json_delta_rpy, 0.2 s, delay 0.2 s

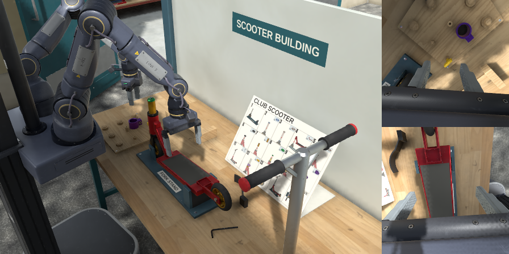R 290 -499 962, -2 -12 -99, -99 17 0, 110. L 419 -18 917, 0 0 -100, 87 49 0, 54. Base. Camera -387 -1318 1723, 55 63 -54, 73 -68 -5

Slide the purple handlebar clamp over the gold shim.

{"left": {"position": {"x": 6.7, "y": 25.2, "z": -30.3}, "rotation": {"roll": 0.0, "pitch": 0.1, "yaw": 6.4}, "grip": 0.54}}
